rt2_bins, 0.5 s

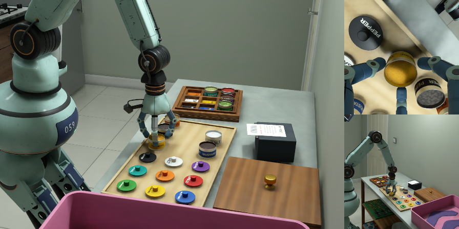R 392 -55 847, 1 0 -100, -22 98 0, 56, tips 0 -36 146, 31 18 146, -31 18 146. Base. Camera 764 -1198 1484, -25 87 -42, 96 27 0

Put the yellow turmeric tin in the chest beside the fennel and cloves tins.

0 128 128 128 128 128 128 198 128 134 126 119 123 125 137 123 125 128 128 128
